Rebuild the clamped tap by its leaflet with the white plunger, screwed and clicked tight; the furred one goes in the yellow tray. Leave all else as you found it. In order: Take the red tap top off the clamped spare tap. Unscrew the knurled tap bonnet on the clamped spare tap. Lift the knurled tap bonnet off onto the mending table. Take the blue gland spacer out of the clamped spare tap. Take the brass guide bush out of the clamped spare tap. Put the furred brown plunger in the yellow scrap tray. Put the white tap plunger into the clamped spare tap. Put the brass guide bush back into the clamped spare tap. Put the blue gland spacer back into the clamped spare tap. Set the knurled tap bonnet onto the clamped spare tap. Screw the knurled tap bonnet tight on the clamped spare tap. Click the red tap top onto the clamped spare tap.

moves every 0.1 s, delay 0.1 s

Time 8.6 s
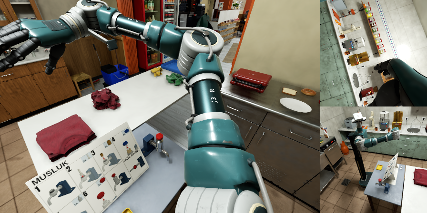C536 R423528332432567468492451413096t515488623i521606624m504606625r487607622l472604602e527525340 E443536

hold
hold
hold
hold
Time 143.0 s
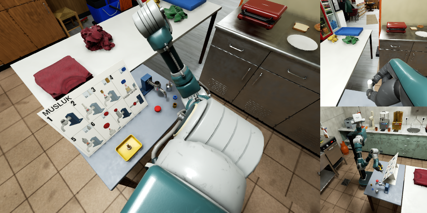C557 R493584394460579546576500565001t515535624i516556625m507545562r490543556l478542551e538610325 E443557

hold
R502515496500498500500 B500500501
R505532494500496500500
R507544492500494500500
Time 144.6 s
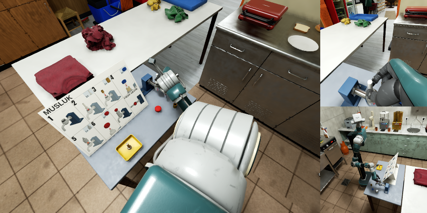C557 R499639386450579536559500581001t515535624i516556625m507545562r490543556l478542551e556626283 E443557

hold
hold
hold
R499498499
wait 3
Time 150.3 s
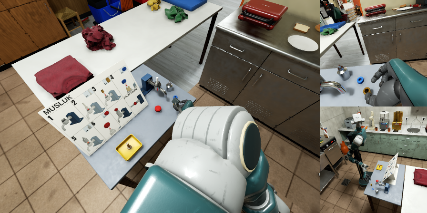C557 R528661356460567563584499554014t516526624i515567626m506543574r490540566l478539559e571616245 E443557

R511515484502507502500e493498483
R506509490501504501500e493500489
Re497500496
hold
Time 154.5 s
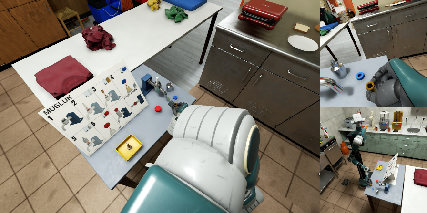C557 R525673365464565567588500547007t515532625i516564625m506543571r490540563l479540557e564623252 E443557

R499467500m500500497l500500498e528486517
R495461502500498500500i501487496m500500497r500500497l500501498e526487517
R490455507500495500500e520489519
R483452513501492500500m500500497r500501497l500501498e517490526
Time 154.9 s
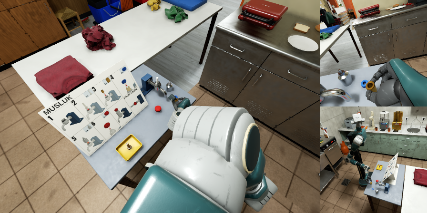C557 R524658366463564567587500549007t515532624i515565626m506543567r490540560l479540554e573617259 E443557

R477453519501488500500e516489535
R473457523500486500500m500500497r500501498l500501498e514488542
R472458525500485500500e512486546
R471460525500485499500e510484548
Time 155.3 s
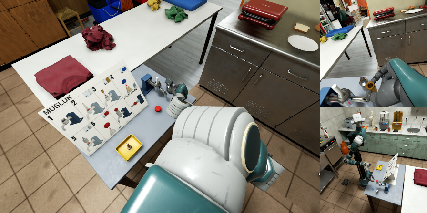C557 R516641373453564561579500561007t515532625i515565625m506543565r490541558l478541552e578614271 E443557

R471461524500485500500m500501499r500501499l500500499e508481548
R474473521500486500500e505483541
R478493518500488500500e501489529
R485508513500492500500m500501500r499501499e498496516
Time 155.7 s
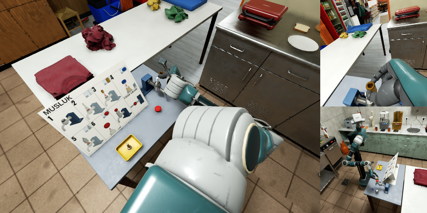C557 R502626383440565548563500578007t515532625i515565625m507544563r490542557l478541551e581606292 E443557

R492516506e497501504
R498515500501499500500
hold
hold
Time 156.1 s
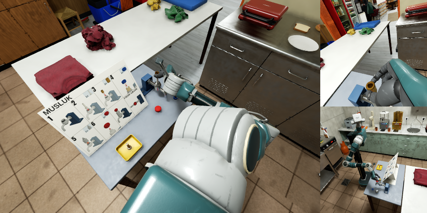C557 R499631386438564545559500581008t515532625i515565625m507545563r490543556l478541551e580607292 E443557

hold
hold
R499500499
R499501498
R499502498
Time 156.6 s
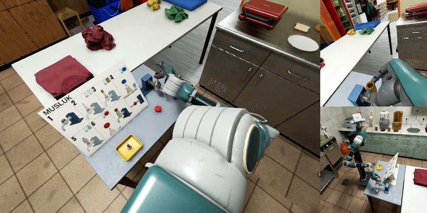C557 R499631386438564545559500581008t515532625i515565625m507545563r490543556l478541551e580607292 E443557

R500504499
R500505499
R500505499
R499504499
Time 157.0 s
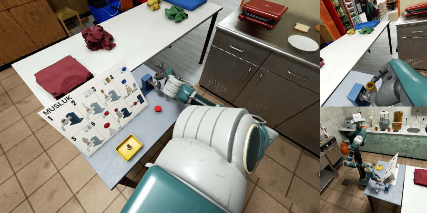C557 R499634385438564545559500581008t515532625i515565625m507545563r490543556l478541551e579608291 E443557

R499504499
R499504499
R500505499
R500505499
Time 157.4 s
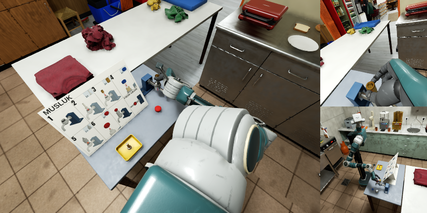C557 R499636386438564545559500581008t515532625i515565625m507545563r490543556l478541551e579609291 E443557

R500505499
R500504499
R500504499
R499505499e501499502
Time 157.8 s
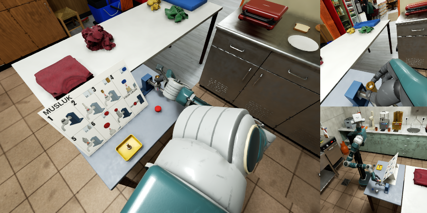C557 R499638386438564545559500581008t515532625i515565625m507545563r490543556l478541551e578610290 E443557

R499505499e500499502
R500504499
R500504498
R499505499
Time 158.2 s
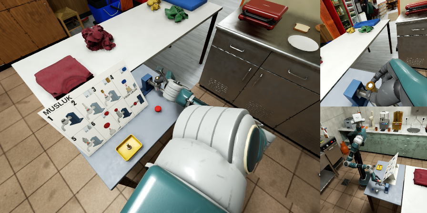C557 R499640386438564545559500581008t515532625i515565625m507545563r490543556l478541551e578610290 E443557

R499505499
R500504499
R500504499
R500505499
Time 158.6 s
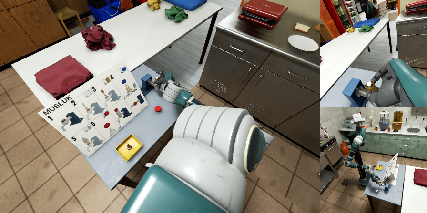C557 R499642386438564545559500581008t515532625i515565625m507545563r490543556l478541551e577611289 E443557

R499505499t500512496
R499504499
R499505499
R500506498
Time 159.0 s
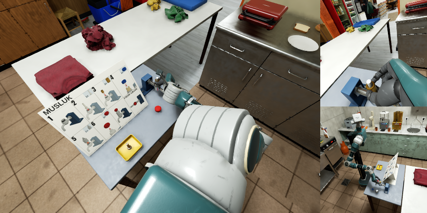C557 R499645386438564545559500581007t514532624i515565626m507545563r490543556l478541551e576612288 E443557

R500504499
R500504499
R499505498
R500499499
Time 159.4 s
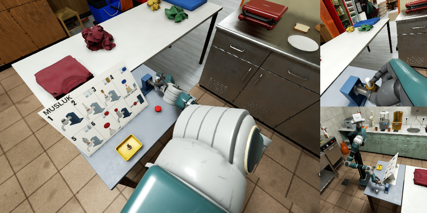C557 R499646386438564545559499581007t515533624i515565626m507545563r490543556l478541551e575613288 E443557

Rt500510497
hold
R499500499
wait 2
Rt501509498i502489497
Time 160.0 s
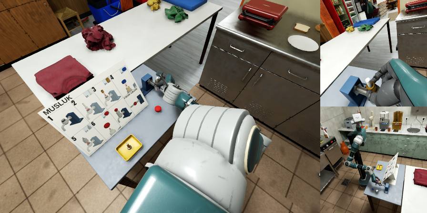C557 R499646386438564545559500581008t515532624i515565625m507545563r490543556l478541551e576613288 E443557

Rt500503499i500496499
Rt500499500i500501500
Rt500499500i500501500
Rt500498500i500502500
Rt500498500i500502500
Rt500494500i500505500m500500501r500500501l500500501
Rt500491500i500507500m500499505r500500503l500499504
Ri500504500m500500506r500499503l500499503
